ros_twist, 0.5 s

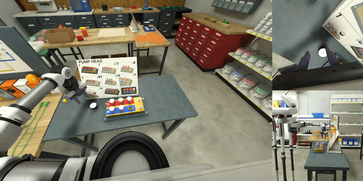R 636 300 107, 1 -1 -100, 79 -61 1, 50. Base. Head -7 50. Camera 247 -9 605, 64 -8 -76, -12 -99 0

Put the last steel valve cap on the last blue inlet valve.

twist: {linear: {x: 0.146, y: 0.183, z: -0.029}, angular: {x: 0.00, y: 0.00, z: 0.47}}
gripper: {position: 0.050}
cmd_vel: {linear: {x: 0.000, y: 0.000}, angular: {z: 0.000}}
head: {pan: 0.00, tilt: 0.00}
